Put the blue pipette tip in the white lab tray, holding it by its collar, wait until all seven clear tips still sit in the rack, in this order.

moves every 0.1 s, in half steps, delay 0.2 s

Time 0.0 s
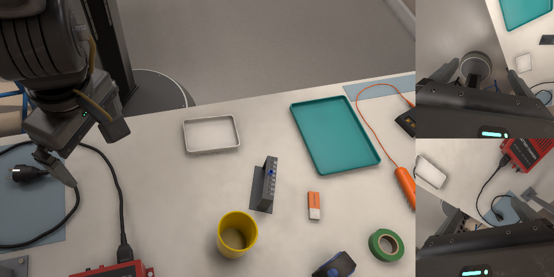C559 R461612309500600500457500410110e404520317 L549601403500600500458500409110e543526464

hold
Re498508496
Re494520492
Re492530488
R500500500501500496460
R503498503502504486460
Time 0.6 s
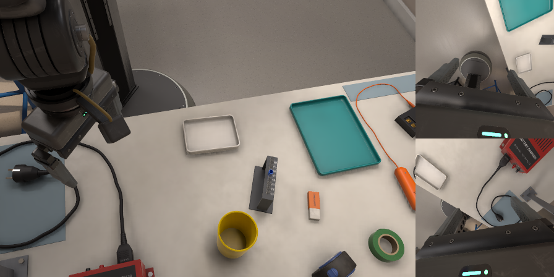C559 R461612309500600500457500410110e404522317 L549601403500600500458500409110e542526464

R507496504503506476470e439532500
R510498504503508466500e422554501
R516500503503506463500e418582497
R522504506500504466500e435580499
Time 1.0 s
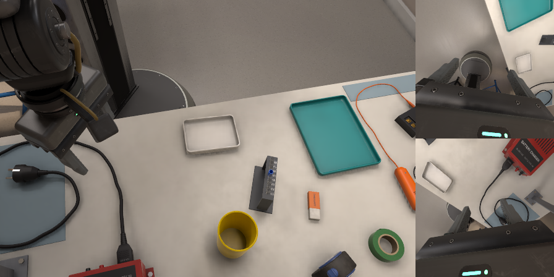C559 R462612309512599501455506411066e396528315 L549601403500600500458500409110e542526464

R530506505497502470500e453558502
R546512508488494471500e473544500
R555514510481486473500e493540496
R546512508478478486500e510556485
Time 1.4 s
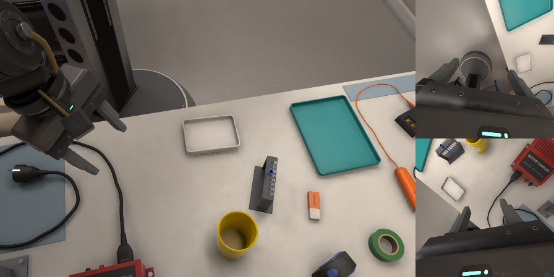C559 R467613310535594500456516412066e383542316 L549601403500600500458500409110e542527464

R533510505477474496500e532614475
R520508501479470503500e544628474
R511504499480470504500e539578483
R507498501481470507500e526522491 Le500502500
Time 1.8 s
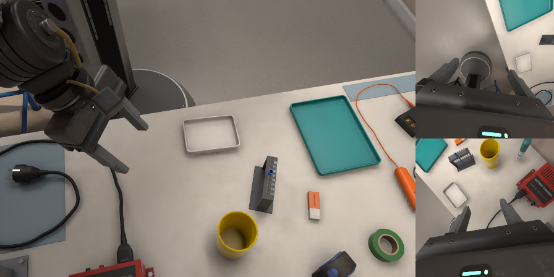C559 R476615312544590493472506404066e385556313 L549601403500600500458500409110e542526464

R503496503481470507500e517496493
R500494503481468507500e511486496 Le502498501
R499498502482468508500e508484497 Le500498503
R498496499483470507500e507484498 Le499502502
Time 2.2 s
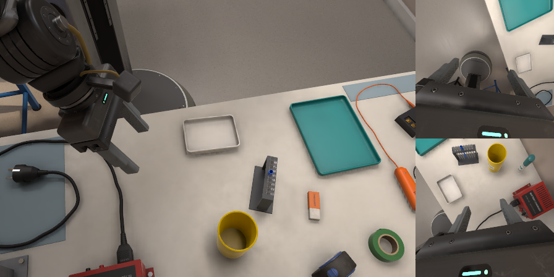C559 R477615311542590490494492401066e390566311 L549601403500600500458500409110e543526463

R500494497483472507500e507484498 Le500504500
R500494500485472508500
R502494501485472508500e508484497 Le500500500
R502496501485472508500
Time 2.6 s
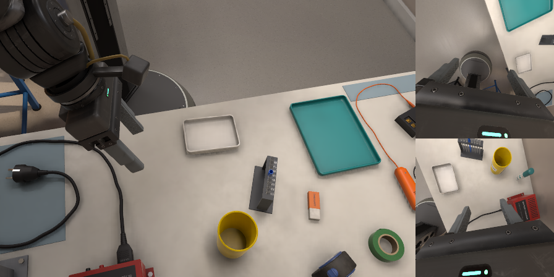C559 R477615311540591488515480403066e392562310 L549601403500600500458500409110e543527464

R503494500483470507500e508480499 Le500500500
R507498501481464510500e517476499
R517496502475458513500e534466495
R536504505468450522500e571456488
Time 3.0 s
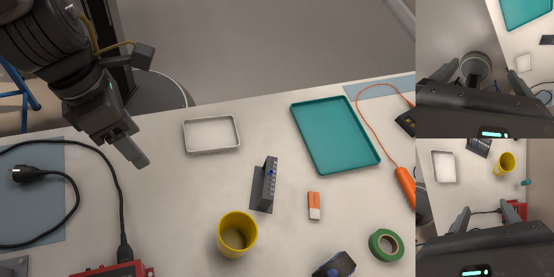C559 R477614311537592486536472411066e394560310 L549601403500600500458500409110e543527464

R562512508459440528500e614434491
R584522510459442536500e654414499
R597528510460452540500e686404518
R601534511466464539500e703412544
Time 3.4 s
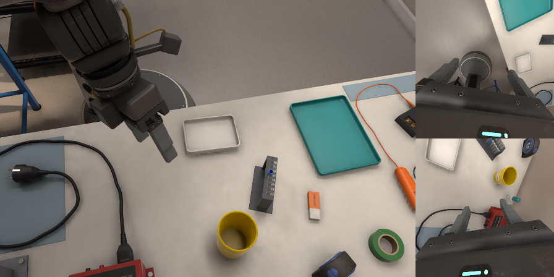C559 R486615312529593477570463440066e407550308 L549601403500600500458500409110e543527464

R603536513470474538500e703438562
R600536513474480536500e692476574
R600540516477484536500e683502588
R599542514480488533500e667510603
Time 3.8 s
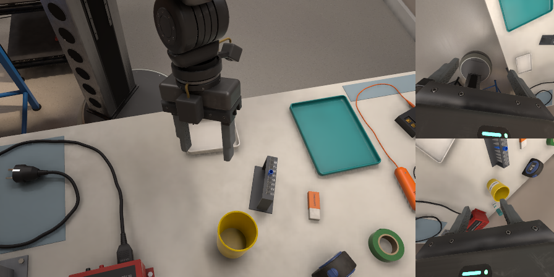C559 R507622314511591460591474467066e446534315 L549601403500600500458500409110e543527463

R598540516481490531500e652524611
R583532514485494527500
R563526513489496519500
R536520507494498510500
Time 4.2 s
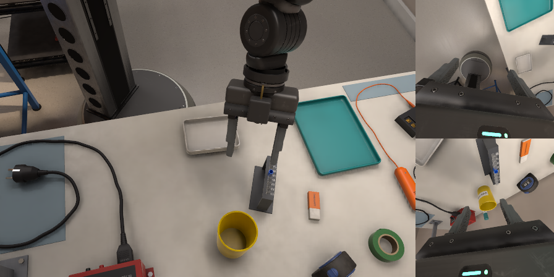C559 R527629316494585448597493478066e481535334 L549601403500600500458500409110e543527463

R516512503498498506500
R504504501
hold
hold
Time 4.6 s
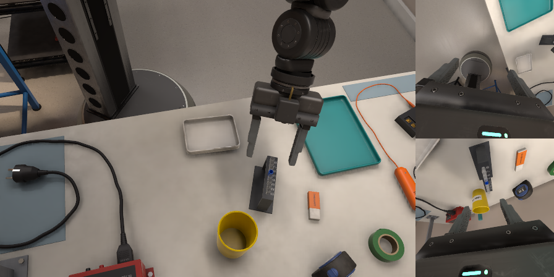C559 R534633317488582444598500480066e493541346 L549601403500600500458500409110e543527464

hold
hold
R507514498500500500460
R515528497500500500460
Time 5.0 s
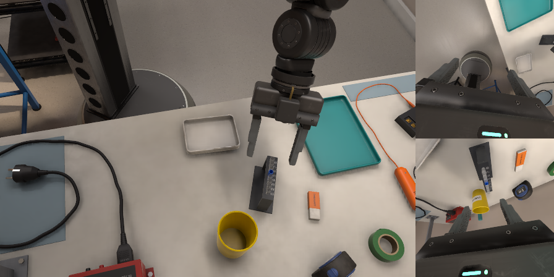C559 R534633317489582444598500480066e493542346 L549601403500600500458500409110e543527464

R518540497500500500460
R513542498500500500468
R507544498
R503544500
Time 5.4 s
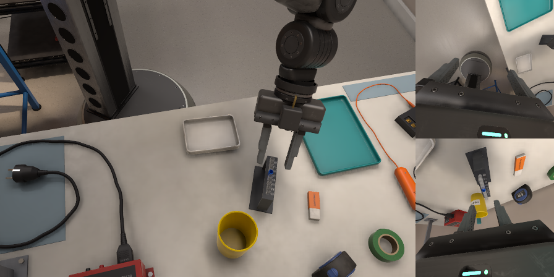C559 R536638317488582444598500480034e496546347 L549601403500600500458500409110e543527464

R502534501
R500522500
hold
R500504500
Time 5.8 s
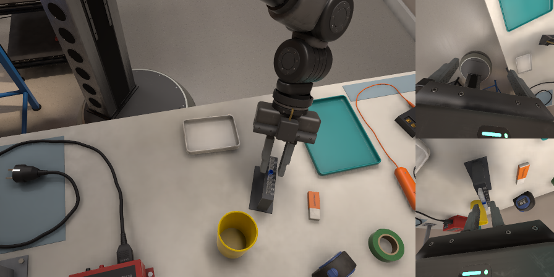C559 R537646316488582444598500480023e498553349 L549601403500600500458500409110e543527464

hold
hold
hold
R498498499500500500494
R497498497
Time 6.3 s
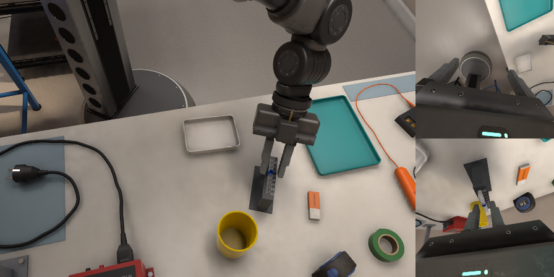C559 R537647316488582444598500480023e498554349 L549601403500600500458500409110e543527464

hold
hold
R500500500
hold
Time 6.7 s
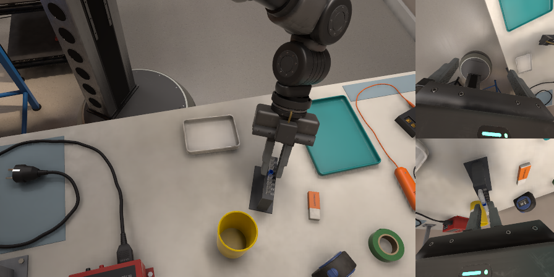C559 R537647316488582444598500480017e497554348 L549601403500600500458500409110e543527464

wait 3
R500500500500500500496
hold
R500500500500500500496
hold
R499500502500500500497
